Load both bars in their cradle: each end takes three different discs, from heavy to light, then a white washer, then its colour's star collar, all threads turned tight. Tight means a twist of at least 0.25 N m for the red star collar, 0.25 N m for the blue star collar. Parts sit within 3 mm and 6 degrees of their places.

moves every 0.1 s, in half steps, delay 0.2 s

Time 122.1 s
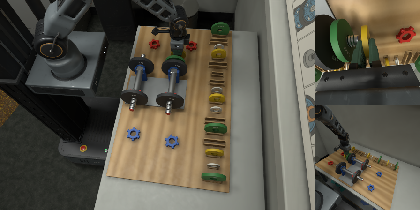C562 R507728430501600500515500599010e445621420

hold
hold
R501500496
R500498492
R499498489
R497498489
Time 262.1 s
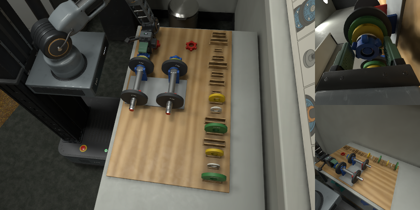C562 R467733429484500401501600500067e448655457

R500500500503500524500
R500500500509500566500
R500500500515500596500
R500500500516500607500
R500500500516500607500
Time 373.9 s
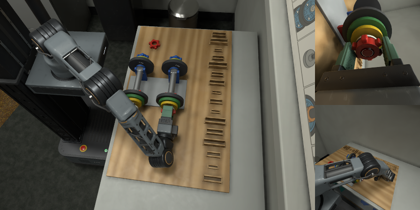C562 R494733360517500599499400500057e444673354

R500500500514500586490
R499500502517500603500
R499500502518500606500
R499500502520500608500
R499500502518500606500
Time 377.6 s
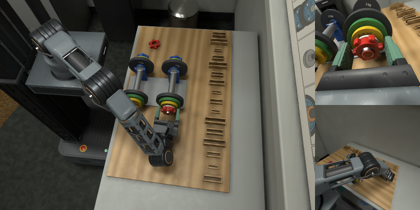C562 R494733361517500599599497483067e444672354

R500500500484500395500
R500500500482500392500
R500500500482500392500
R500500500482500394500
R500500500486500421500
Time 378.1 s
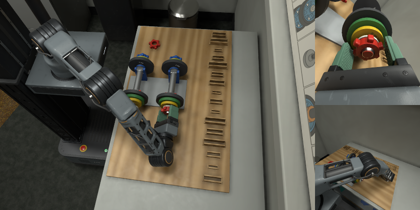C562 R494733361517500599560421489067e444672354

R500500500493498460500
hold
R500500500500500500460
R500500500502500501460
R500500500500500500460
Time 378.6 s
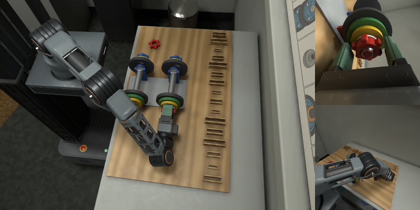C562 R494733361516500599499400500067e444672354

hold
R499500502500500500460
R500500500500500500490
R500500500500500500490
R499500502504500528490
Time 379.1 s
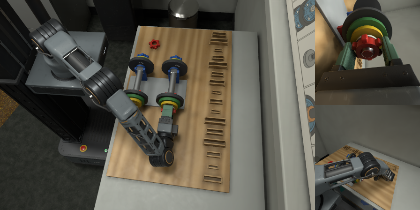C562 R494733361516500599499400500057e444672354

R499500502512500571500
R499500502516500599500
R499500502518500608500
R499500502519500610500
R499498502519502610500
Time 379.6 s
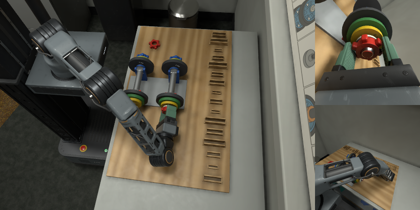C562 R494733361516501599549413492057e444672354

R499498502519502610500
R499498502519502610500
R501498502519502610500
R501498502519502610500
R501498502519502610500
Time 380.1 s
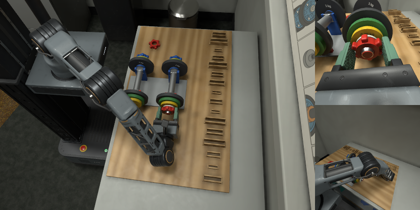C562 R494733361516501599599495485057e444672354

R501498502519502610500
R501498502516502593500
R502498501511502568500
R502498501509502547500
R502500501505502531500
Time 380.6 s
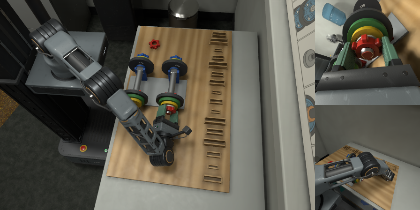C562 R494733361515500599563577490057e444672354

R502500501504502522500
R502500501504502520500
R502500501504502520500
R502500501502502520500
R502500501502502520500
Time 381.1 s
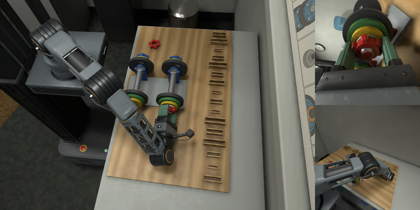C562 R494733361516500599541591493057e444672354

R502500501502502520500
R502500501502502520500
R502500501502502520500
R502500501504502520500
R502500501504502522500
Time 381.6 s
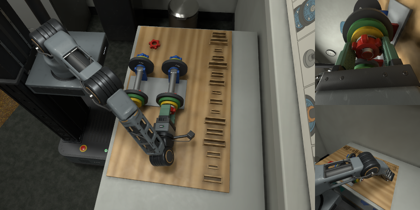C562 R494733361516500599526597496057e444672354

R500500500501500498500
hold
hold
hold
hold
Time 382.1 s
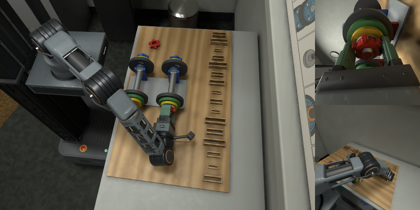C562 R494733361516500599520598497057e444672354

R500500500499500498513
hold
hold
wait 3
R498500491
R498500480497498497500
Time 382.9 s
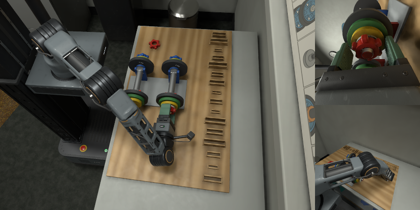C562 R494733361516500599521598496070e444672354

R493500467491492489500
R491498462485488479504
R486486464480482471500
R484468476475476465500
R481450492472468456500
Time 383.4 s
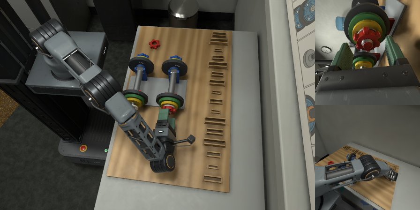C562 R493732355510507599531595490070e443675353

R479442506469460449500
R481442515471454443500
R482444520474450442500
R483452528478446443500
R482460538481444444500
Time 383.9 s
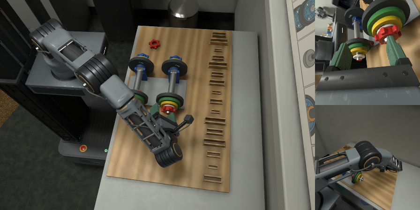C562 R488719355487533593572568486074e443658356

R482470547485440445500
R482480551489438447500
R484488554493436448500
R486494554494436450500
R488498555495434453500
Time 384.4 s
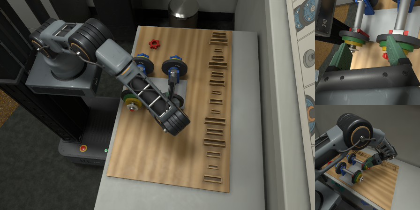C562 R483711366466559573594525524074e443636369

R490500555497432455500
R489504557501432456500
R490506560502430459500
R490510560503430461500
R492510560505430464500
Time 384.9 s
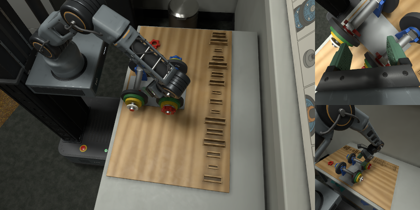C562 R480711380457577548566490575074e441622384

R492512562506430466500
R492514562505430468500
R493516565507430469500
R492516567509430471500
R493518571508430473500
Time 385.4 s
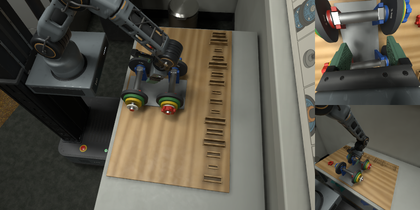C562 R479715397461589524503475597074e437614398

R494518574506432475500
R494520575505432476500
R495522578506434479500
R497526580508436480500
R498528583508438481500
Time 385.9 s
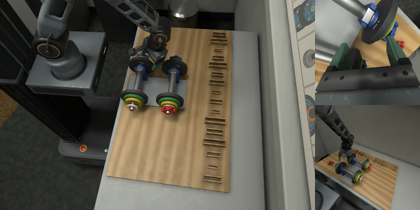C562 R477720416473596507440477577074e433610410

R497530585505440483500
R499534587505442483500
R501540588505444485500
R504544589504448487500
R506548590504452487500
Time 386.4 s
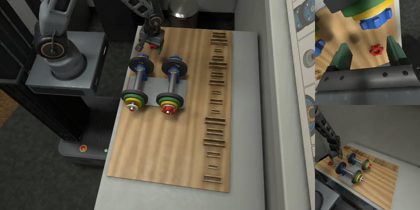C562 R477728438487599501406487532074e433611422

R506548583503458489500
R504544568502468492500
R505540554504476495500
R504536537504480495500
R502532521502484494500
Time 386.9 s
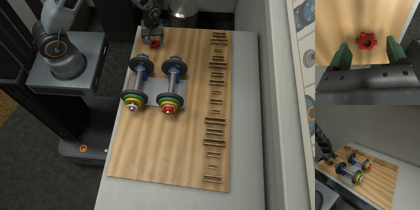C562 R478740459496600500400496494074e437619436

R502524509501486496500
R501516502501488496500
hold
R500502500
R500500500
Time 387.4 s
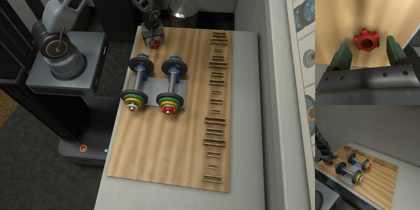C562 R478747464500600501402500480074e440624440

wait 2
R500504500500498500500
R501508502
R501512502500498500500
R502512501
R500512500
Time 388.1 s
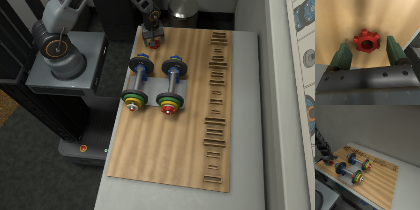C562 R479747464500600501402501480074e441625441

R500512500
R500512500
R500512500
R500512500
R500510500
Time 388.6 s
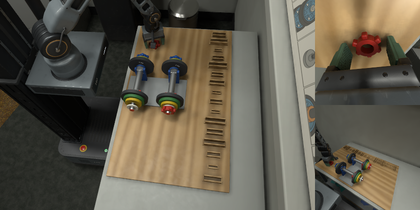C562 R479751464500600501402501479074e442627442

R500506500
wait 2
R500500500500500500460
R501500498500500500460
R501500498500500500460
R500500500500500500460
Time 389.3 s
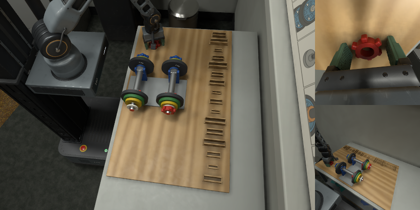C562 R479753464500600501402501479074e443629443

R500500500500500500460
R500500500500500500490
R500498500500500500490
R500492500502502501490
R499482502505504504500
R498474501510508509500
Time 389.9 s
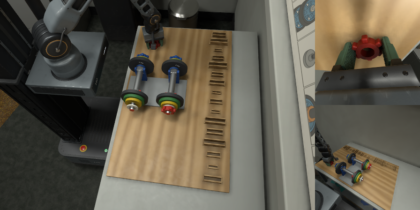C562 R479753464500600501402500479057e443629442

R498468501515514513500
R502452488519516514500
R505436468519516514500
R510428445521518515500
R513428429522520517500
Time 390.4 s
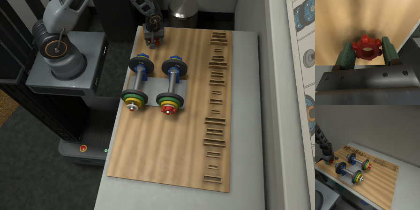C562 R478745464493599511401494488057e442624437

R515432417525522520500
R514438412527524523500
R511444409528526523500
R507450408530528524500
R501460406530528524500
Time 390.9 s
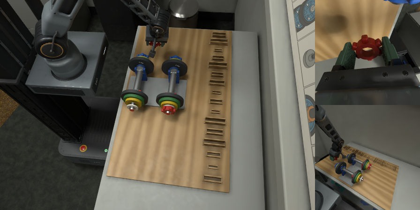C562 R482728445482592534402480503057e438615419

R497466405530526524500
R492470403532528524500
R490474403532528526500
R485480404532528526500
R486482402532528524500
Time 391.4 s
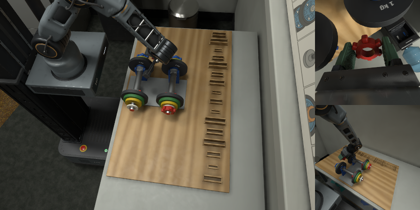C562 R482717420477574564412457518057e439616399

R484486401530528524500
R482488401530528524500
R478492399530526524500
R476496399528526523500
R474506400528526523500
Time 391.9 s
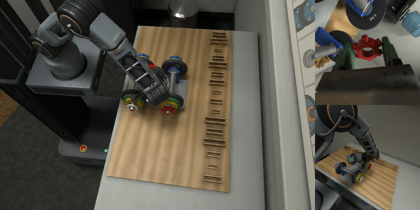C562 R477712394483547587429433522057e439624379

R469514401528524523500
R463528407527522521500
R458540416525522520500
R455554434521520519500
R456562453518516516500
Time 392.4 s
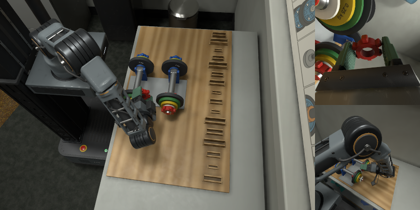C562 R470713369496523597447417517057e435638358

R460562473515512513500
R467554486512510510500
R477540499507508506500
R486528512505506506500
R494516519507506506500
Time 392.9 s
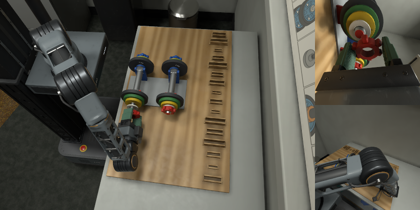C562 R458729355510505599462408508057e429655345

R499506516507506504500
R501500511505504504500
hold
hold
hold
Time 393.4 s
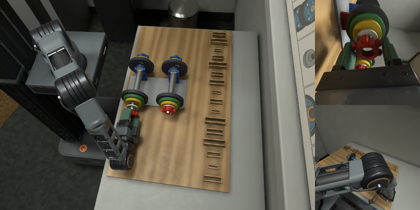C562 R457733358515500599465406505057e428658344

R499500504
R500500508
R501500511
R501500511500500506500
R500500508506500542500
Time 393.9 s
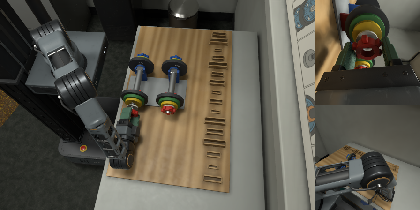C562 R457733360515500599466406505057e428658344

R501500504511500581500
R501500504515500603500
R501500504516500607500
R501500502516500607500
R501500502515500609500
